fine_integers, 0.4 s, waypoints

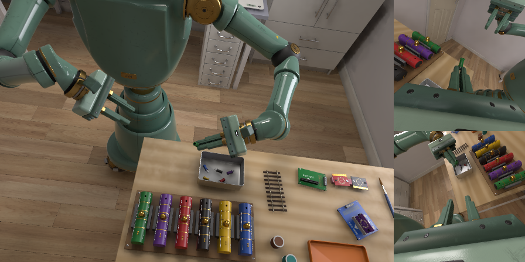R 435 92 210, -6 73 -68, 98 -9 -18, 28. L 440 300 132, 27 -89 -36, -91 -36 22, 4. Camera 824 267 762, -56 2 -83, -13 98 11
43484,9193,20968,-18326,-15543,-6157,2812,44030,29952,13201,18166,-10468,10457,387

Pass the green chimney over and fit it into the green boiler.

43359,18527,18732,-18653,-14637,-8270,2812,44110,27042,13137,15286,-13113,10828,0
